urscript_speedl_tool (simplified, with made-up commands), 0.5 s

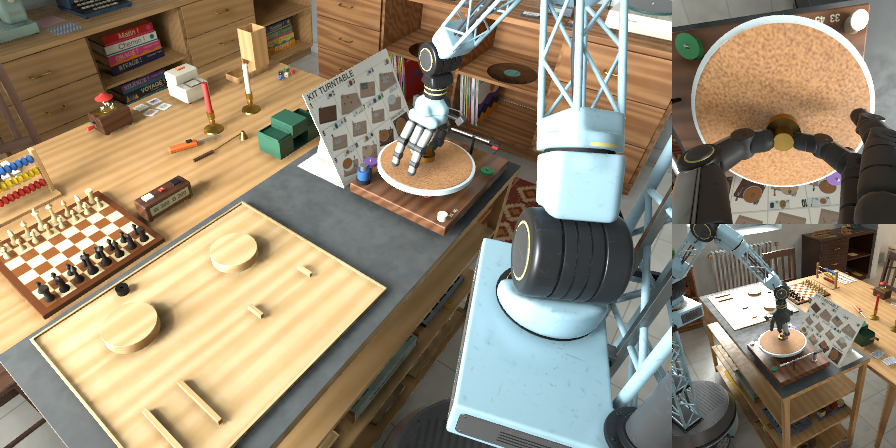R 251 750 1133, 0 100 0, -75 0 -66, 19, tips 0 -23 157, 30 95 176, 0 19 160, -30 95 176. Base. Camera 1709, -1 67 74, 100 1 0

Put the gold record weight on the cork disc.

speedl(in_tool([-0.001, -0.001, 0.012, 0.00, 0.00, 0.00]), a=5)
rq_move(248)
set_thumb([0.000, 0.000, 0.000])
set_index([0.000, 0.000, 0.000])
set_middle([0.000, 0.000, 0.000])
set_ring([0.000, 0.000, 0.000])
set_base([0.000, 0.000, 0.000])
